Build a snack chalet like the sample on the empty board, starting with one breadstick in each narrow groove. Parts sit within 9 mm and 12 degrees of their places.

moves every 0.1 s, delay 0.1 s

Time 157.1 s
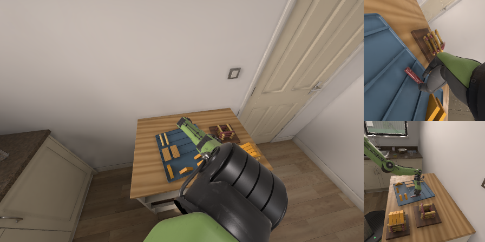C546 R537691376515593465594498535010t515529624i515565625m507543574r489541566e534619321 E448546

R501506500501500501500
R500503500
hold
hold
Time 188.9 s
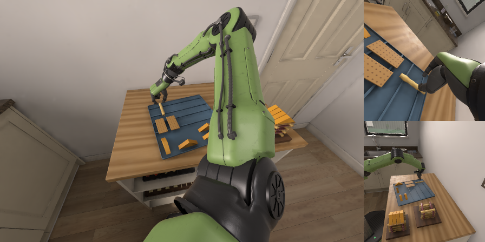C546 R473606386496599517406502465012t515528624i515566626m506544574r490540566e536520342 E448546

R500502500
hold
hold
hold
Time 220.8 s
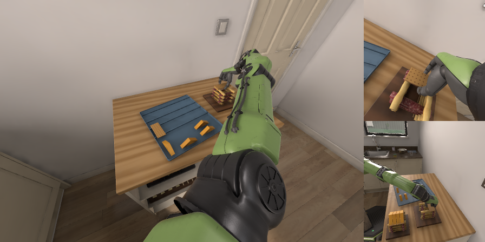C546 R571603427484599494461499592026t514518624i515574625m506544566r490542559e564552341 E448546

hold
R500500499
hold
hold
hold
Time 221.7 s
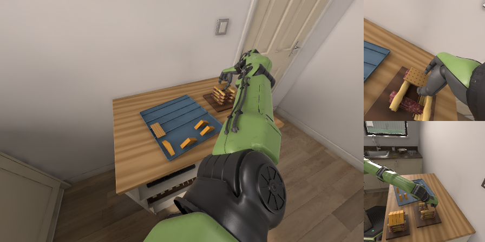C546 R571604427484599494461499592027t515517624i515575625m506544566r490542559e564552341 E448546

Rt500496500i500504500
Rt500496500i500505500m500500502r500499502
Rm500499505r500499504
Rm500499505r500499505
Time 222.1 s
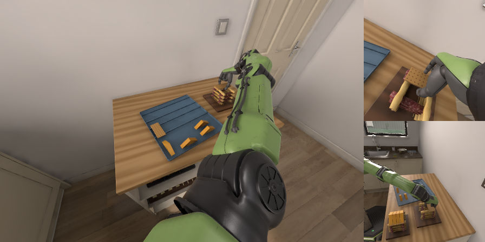C546 R571603427484599494461499592034t515513624i515580625m506544568r490541560e564552341 E448546

Rm500500505r500500504
Rm500500503r500500503
hold
hold
R499492498500499501500t500499500i500501500
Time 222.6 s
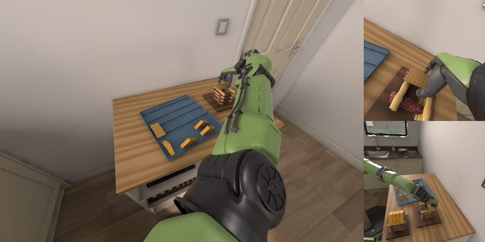C546 R571603427484599494461499592035t515512624i515581625m506543574r490540565e564552341 E448546

R496485496499497502500
R487485490497493506500
R478492484496489509500
R474499480495486511500
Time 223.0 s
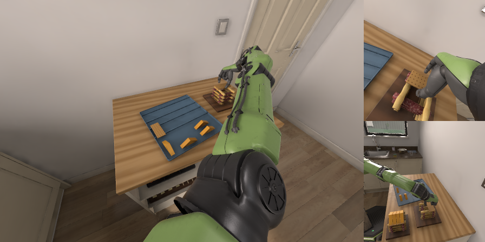C546 R568599425481598492457499590036t514511624i514582625m506543574r490540566e564551341 E448546

R474503479496486512500
R473505479496486512500
R472505478497485511500
R471506478497484510500
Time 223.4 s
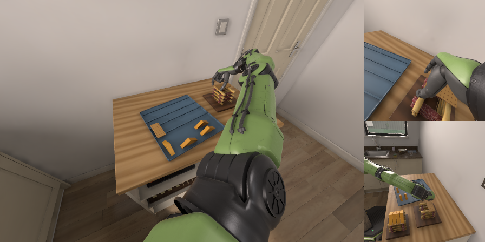C546 R557600416468593481440496580036t514511624i515582625m506543574r490540566e566551340 E448546

R471507477498484510500
R469507477498484510500
R469507476499484509500
R467508476499484509500
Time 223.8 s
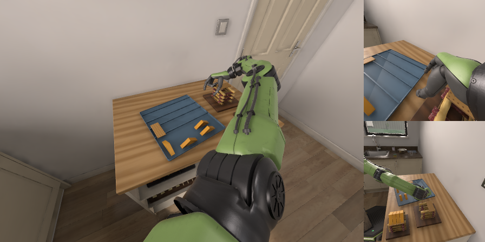C546 R545602407461587470424489565036t514511624i515582625m506543574r490540566e568551339 E448546

R466508475500483508500
R464508474501483507500
R463507473502482506500
R462508471503482505500
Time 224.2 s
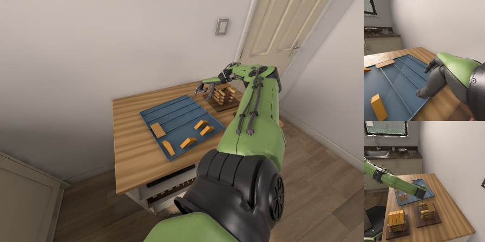C546 R530605396460583460413479545036t514511624i515582625m506543574r490540566e569552338 E448546

R461508470504482504500
R460508470505483504500
R459508469506484503500
R459508470507484502500
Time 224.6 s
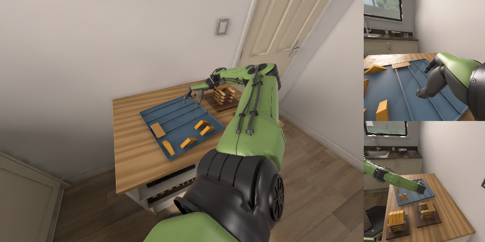C546 R515609384466583455406472520036t514511624i515582625m506543574r490540566e568550339 E448546

R461507470509484500500
R463506472510484499500
R465506474511485497500
R468506476511486497500
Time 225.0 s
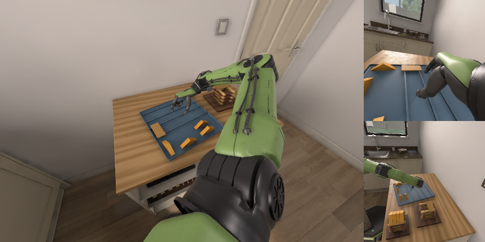C546 R499612371476588459405471494036t514511624i515582625m506543574r490540566e563544341 E448546

R470505477511486497500
R473504479512486496500
R475504481512487495500
R477504482511487495500
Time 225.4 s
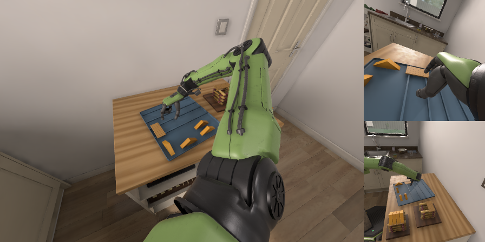C546 R487615362488595470407479470036t514511624i515582625m506543574r490540566e553534343 E448546

R479504483511487495500
R481504484511487495500
R483503486510488495500
R489501491506492497500
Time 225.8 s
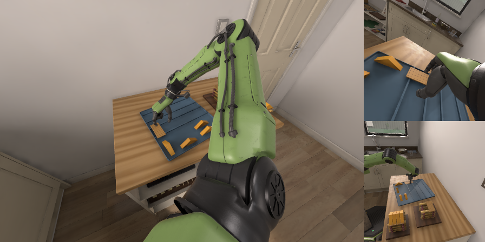C546 R478617356500599485413492451036t514511624i515582625m506543574r490540566e540525343 E448546

hold
R500500500
hold
R500501500
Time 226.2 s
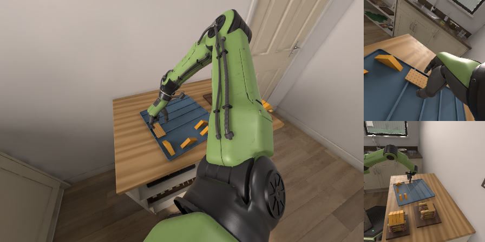C546 R476617354503600491417498444036t514511624i515582625m506543574r490540566e534521343 E448546

R501506501501501500500
R503512502
R504513502502501500500
R502511501502500500500
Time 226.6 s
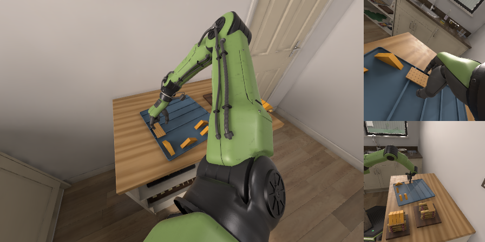C546 R477620354503600492416498445036t514511624i515582625m506543574r490540566e535523343 E448546

R501509500502500500500
R500506499502500500500
R500505500
Ri501501500
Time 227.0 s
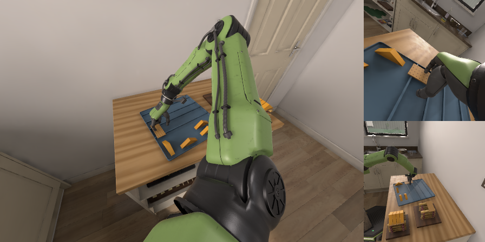C546 R477623355503600495416499445036t514511624i514581625m506543574r490540566e535524344 E448546

hold
Ri501501501
R500504500
R503504502499500498500
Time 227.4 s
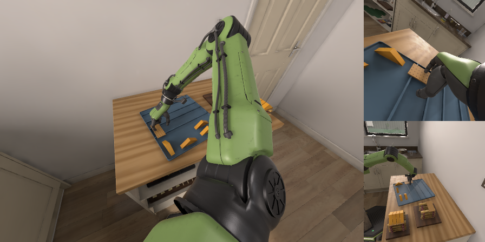C546 R477623355502600495416499445036t515511624i515582625m506543574r490540566e535524344 E448546

R506504504498500497500
R508504506497500497500
R508504506497500497500i501496500
R505504504i501494500
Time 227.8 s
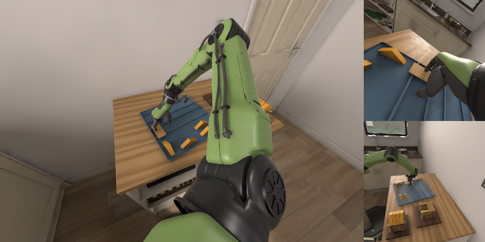C546 R480623356504600491416498446039t515511624i515588626m506543574r490540566e536526344 E448546

R502503503499499498500i501492500
R500500502499499498500i501492500
R498497501499500498500
R493494497
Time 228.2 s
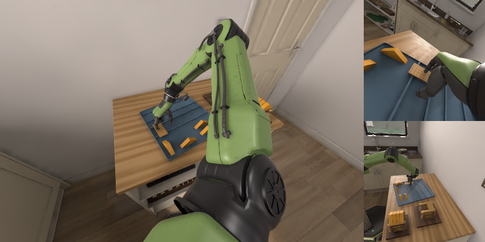C546 R481622357506599488417498445036t515511624i516581625m506543574r490540566e535526344 E448546

R489491493502500500500i499501500
R486490490504500502500i499503500
R486492490504500502500
R492495494
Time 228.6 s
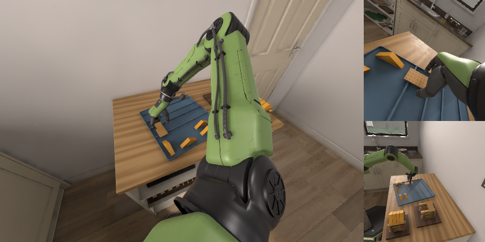C546 R476619354505600492416499445036t514511624i515581625m506543574r490540566e534523343 E448546

R497498498501500501500
hold
hold
hold
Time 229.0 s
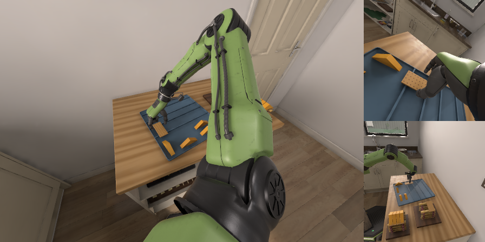C546 R475618353504600493416499445036t514511624i515582625m506543574r490540566e533521342 E448546

hold
R501507498502500502500
R501513497504501503500
R501515497504501503500
R501512499504501502500
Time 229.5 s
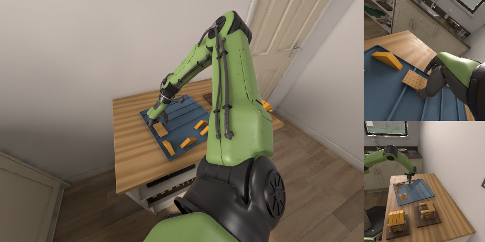C546 R475621353501600496416499445036t514511624i515582625m506543574r490540566e535522343 E448546

R500509499503500501500
R500506499503500501500
R500503500
R500501500
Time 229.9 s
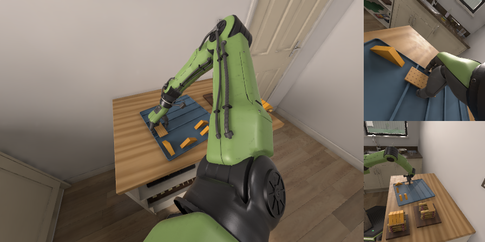C546 R475625352499600501416500446036t514511624i515582625m506543574r490540566e536524344 E448546

hold
hold
Rt501505500i500495500
hold
Rt500505500i500495500
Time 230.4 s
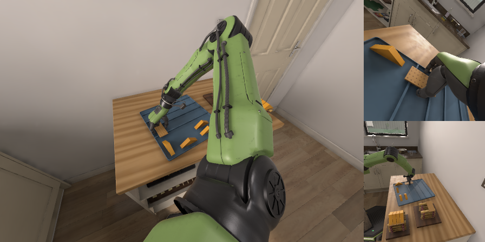C546 R475625352499600501416500446033t515514624i515579625m506543574r490540566e536524344 E448546

Rt500504500i500495500
Rt500504500
Rt500499500i500499500
Rt500504499i500496499r500500499
Rt500505499i500494499m500500497r500500497
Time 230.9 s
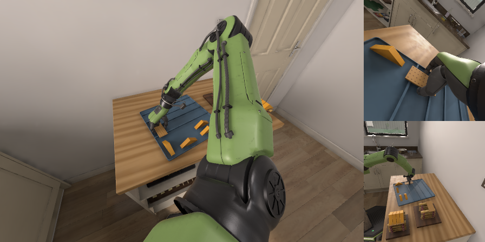C546 R475625352499600501416500446028t515516624i515576625m506543574r490540566e536524344 E448546

Rt500506499
Rm500500497r500500497
Rt500506500i501494500m500500497r500500497
Rm500500497
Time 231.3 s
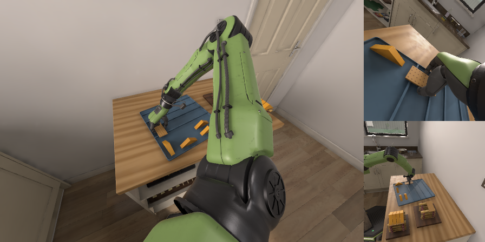C546 R475625352499600501416500446026t515518624i515574625m506544570r490540562e536524344 E448546

Rm500500497r500501498
R500499500
R500496500e499496500
R500491500e499490500
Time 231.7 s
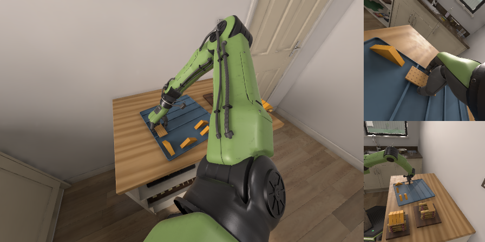C546 R475625352499600501416499446026t515518625i515574626m506544567r490541560e536524344 E448546

R500485499e499484500
R500480499e500480500
R500476500e500477500
R501472500e500476499
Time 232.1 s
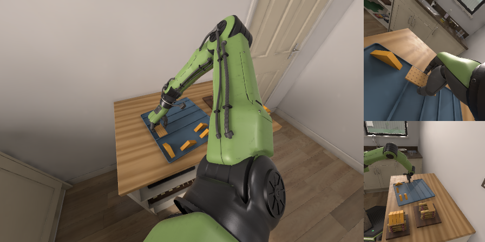C546 R475625352499600501416500446026t515518625i515574626m506544567r490541559e536525344 E448546

R501471500e500475499
R501473499e500476500
R501476499e500477500
R501475499e500476500
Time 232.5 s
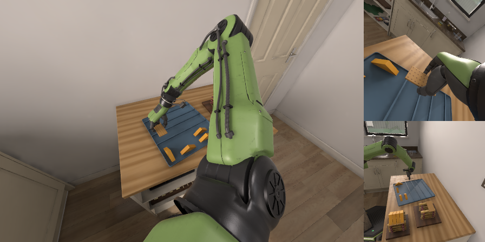C546 R475624352499600500416499446026t515518625i515574626m506544567r490541559e536525343 E448546

R501475500e500477500
R501475500e500477500
R501476499e500477500
R501476499e500477500
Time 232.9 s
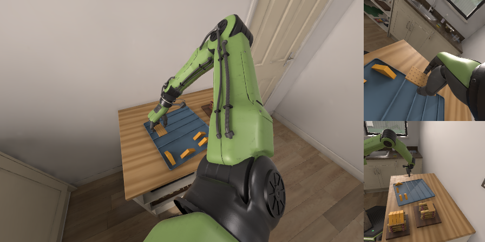C546 R475624353499600500416499446026t515518625i515574626m506544567r490541559e536525343 E448546

R501476499e500477500
R501475500e500477500
R501476499e500477500
R501475499e500477500
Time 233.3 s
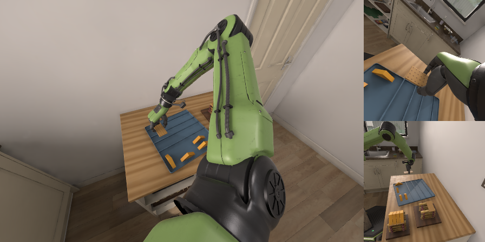C546 R475624353499600500416499446026t515518625i515574626m506544567r490541559e536525343 E448546

R501476499e500477500
R501475500e500476500
R501475500e500477500
R501476499e500477500
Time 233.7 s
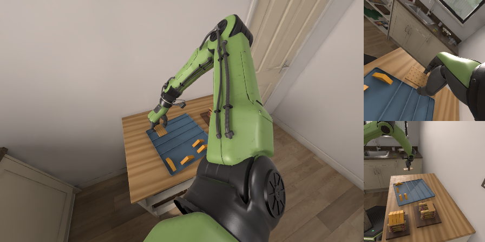C546 R475624352499600500416499446026t515518625i515574626m506544567r490541559e536525343 E448546

R501477499e500477500
R501480499e499478501
R501485500e499482501
R501490499e499489500
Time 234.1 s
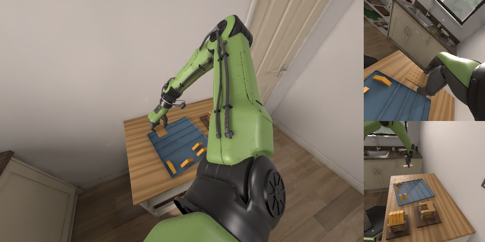C546 R475625352499600501416500446026t515518625i515574626m506544567r490541559e536525343 E448546

hold
hold
hold
R499499500
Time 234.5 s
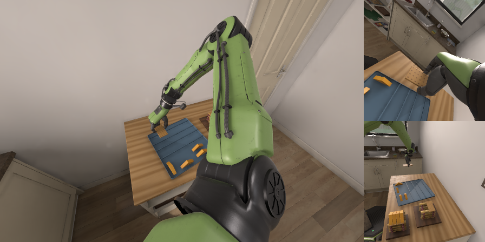C546 R475626352499600501416500446026t515518625i515574626m506544567r490541559e536524344 E448546

hold
R500499501500501500500
R506501504496505502500
R513502509492510505500
R518504512490512507500
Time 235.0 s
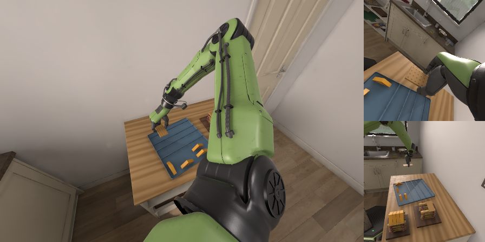C546 R477626353497600498413496450026t515518625i515574626m506544567r490541559e539525344 E448546

R519504513490513507500
R519505513490513506500
R519506512490513506500
R522507514489513505500
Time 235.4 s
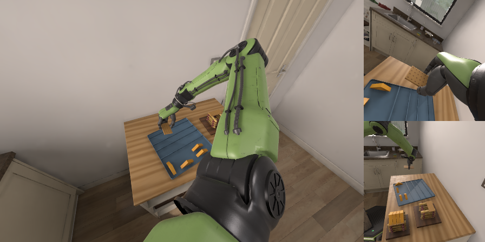C546 R484628358486598485407481469026t515518625i515574626m506544567r490541559e552536344 E448546

R526508516489513505500
R530509519490514504500
R534510521490514502500
R538511524491514499500
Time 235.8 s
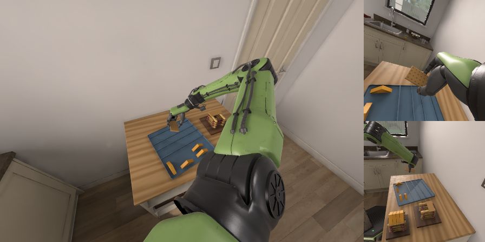C546 R495631365475593474404472491026t515518625i515574626m506544567r490541559e564547341 E448546

R541512526492515497500
R543513527493515495500
R544513527495515493500
R544513527497515492500
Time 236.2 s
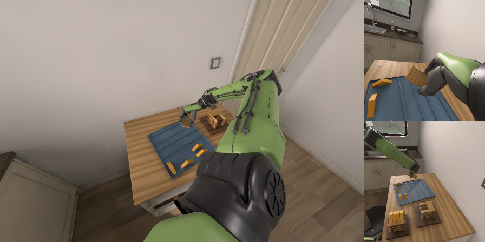C546 R512636375473591469404476514026t515518625i515574626m506544567r490541559e570555338 E448546

R544513527499516492500
R542512526501516492500
R541512525502515491500
R540511524503515490500
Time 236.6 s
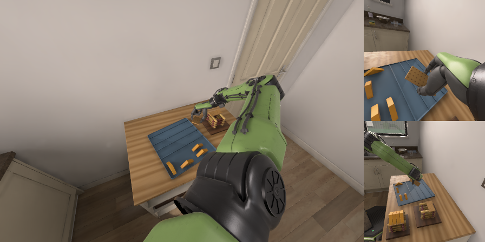C546 R530641387476593473408487536026t515518625i515574626m506544567r490541559e573558336 E448546

R538511523504514490500
R536511523505514489500
R535511522505513489500
R534510521506512488500
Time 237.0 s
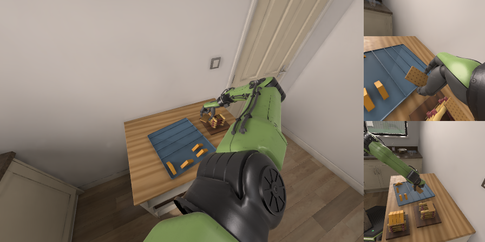C546 R546646397486597482416498554026t515518625i515574626m506544567r490541559e574560335 E448546

R532509520507512488500
R530508519508512489500
R529509516508513491500
R526508515509514496500
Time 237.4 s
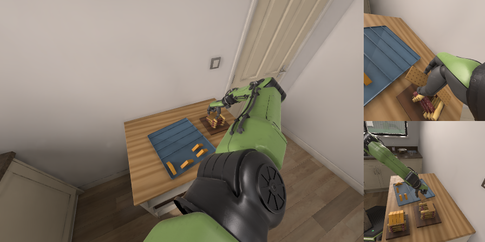C546 R560650405499600493427504568026t515518625i515574626m506544567r490541559e574560335 E448546

R523507513509515500500
R522506512508515503500
R520505511508515504500
R519505510508515505500
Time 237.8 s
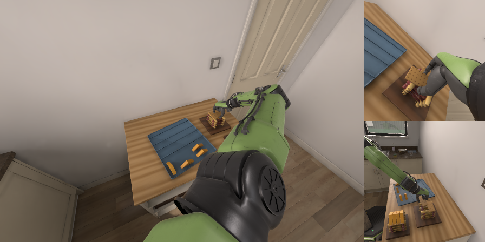C546 R570653411498600505443495582026t515518625i515574626m506544567r490541559e578564332 E448546

R517505508507514505500
R511504505504509504500t501505499m500501499
hold
hold
